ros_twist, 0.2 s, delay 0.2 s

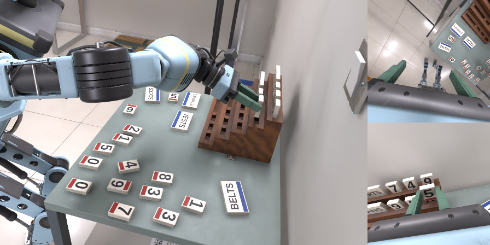R 731 -301 166, 82 -40 -40, -44 -90 0, 33. L 475 154 384, 0 0 -100, 0 -100 0, 110. Base. Camera 356 -959 594, 22 79 -58, 97 -21 8

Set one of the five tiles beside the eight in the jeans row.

right_twist: {linear: {x: 0.000, y: 0.001, z: -0.002}, angular: {x: 0.00, y: 0.00, z: 0.00}}
right_gripper: {position: 0.023}
left_twist: {linear: {x: 0.000, y: 0.000, z: 0.000}, angular: {x: 0.00, y: 0.00, z: 0.00}}
left_gripper: {position: 0.110}
cmd_vel: {linear: {x: 0.000, y: 0.000}, angular: {z: 0.00}}
